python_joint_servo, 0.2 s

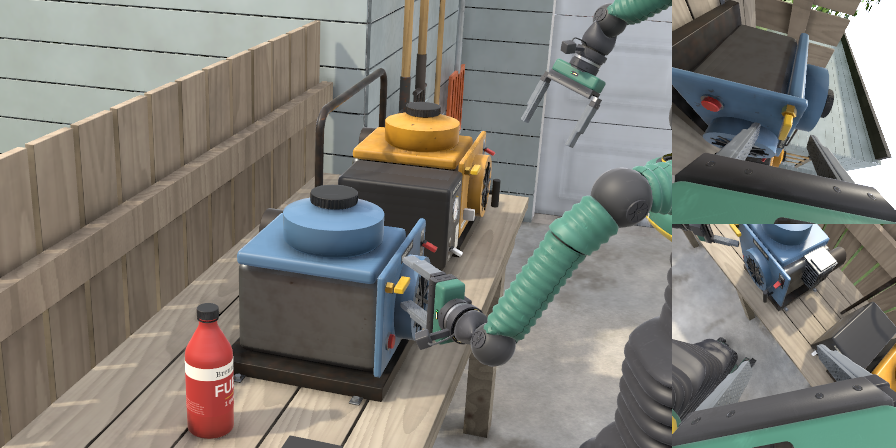R joints 39 -18 -4 141 28 45 71, 332 -327 1211, 43 8 -90, 69 -67 27, 110. L joints 21 85 10 66 92 78 117, 658 84 1017, 45 -89 0, 0 0 100, 80. Torso joints 780. Base. Camera 817 1711 1746, -1 -94 -35, -100 0 2
right.servo_j([0.673, -0.308, -0.076, 2.455, 0.488, 0.778, 1.233])
right.gripper.move(0.110)
left.servo_j([0.358, 1.490, 0.182, 1.160, 1.599, 1.355, 2.050])
left.gripper.move(0.080)
torso.move(0.780)
base.move(0.000, 0.000, 0.000)

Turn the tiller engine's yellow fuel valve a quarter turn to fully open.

right.servo_j([0.673, -0.307, -0.076, 2.454, 0.488, 0.778, 1.233])
left.servo_j([0.347, 1.497, 0.188, 1.141, 1.603, 1.344, 2.061])
left.gripper.move(0.040)
